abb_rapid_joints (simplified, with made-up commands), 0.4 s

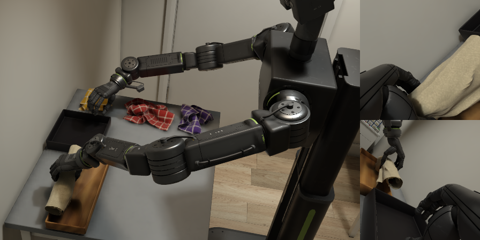R joints 48 28 -51 51 121 -45 -83, 651 -132 89, 25 44 -86, 43 75 50, 36, tips 12 15 104, 18 64 105, 3 64 105, -11 64 102, -23 66 92. L joints 79 30 -114 71 36 -34 81, 667 171 65, 14 -2 -99, -99 4 -14, 39, tips 13 -14 104, 18 -67 105, 3 -65 105, -11 -63 103, -23 -62 92. Torso joints 762. Base. Camera 286 1093 1111, 5 -78 -63, -98 -15 11
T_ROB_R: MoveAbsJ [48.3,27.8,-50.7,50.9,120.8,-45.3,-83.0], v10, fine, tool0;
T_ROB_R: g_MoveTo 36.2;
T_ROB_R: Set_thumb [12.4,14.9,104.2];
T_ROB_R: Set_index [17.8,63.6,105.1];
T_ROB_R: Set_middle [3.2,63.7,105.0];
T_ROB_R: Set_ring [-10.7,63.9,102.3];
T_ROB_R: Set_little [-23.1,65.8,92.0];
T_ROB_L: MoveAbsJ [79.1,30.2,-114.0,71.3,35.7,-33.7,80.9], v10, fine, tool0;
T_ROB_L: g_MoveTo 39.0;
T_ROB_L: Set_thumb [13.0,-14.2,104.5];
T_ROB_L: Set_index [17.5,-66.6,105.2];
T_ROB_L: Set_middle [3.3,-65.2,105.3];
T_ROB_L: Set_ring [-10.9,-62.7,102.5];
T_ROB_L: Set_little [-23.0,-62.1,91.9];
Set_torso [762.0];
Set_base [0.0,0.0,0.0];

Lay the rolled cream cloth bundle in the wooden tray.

T_ROB_R: g_MoveTo 36.4;
T_ROB_R: Set_thumb [12.5,14.7,104.2];
T_ROB_R: Set_ring [-10.0,63.9,102.3];
T_ROB_R: Set_little [-23.0,66.2,92.0];
T_ROB_L: MoveAbsJ [78.0,32.8,-113.4,76.6,31.0,-36.3,84.6], v60, fine, tool0;
T_ROB_L: g_MoveTo 24.4;
T_ROB_L: Set_thumb [13.0,-22.7,103.3];
T_ROB_L: Set_index [17.5,-62.4,105.2];
T_ROB_L: Set_middle [3.4,-64.1,105.0];
T_ROB_L: Set_ring [-10.8,-60.1,102.1];
T_ROB_L: Set_little [-23.1,-62.4,91.9];
